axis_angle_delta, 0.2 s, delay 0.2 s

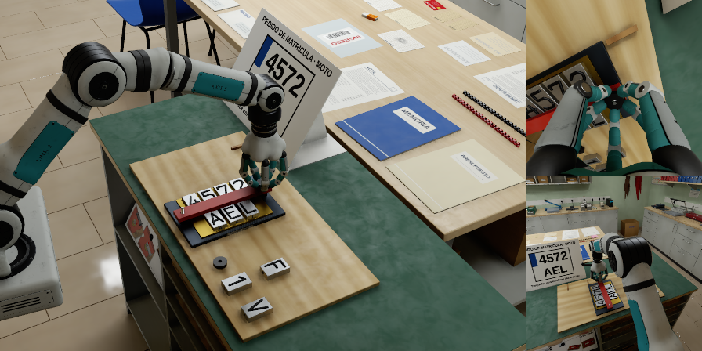R 681 110 916, 0 0 -100, 34 -94 0, 26, tips 0 -21 146, 20 -6 146, 12 18 146, -12 17 146, -19 -6 146. Base. Camera 199 -1145 1990, 28 73 -62, 94 -35 1

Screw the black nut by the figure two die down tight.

position: 0.0 0.0 0.1; rotation: 0.00 -0.01 -1.00 47.4; gripper: 1.1; thumb: 0.0 0.9 -0.4; index: -0.9 0.5 -0.5; middle: -0.4 -0.8 -0.4; ring: 0.5 -1.2 -0.6; little: 1.1 0.3 -0.5
base: 0.0 0.0 0.0
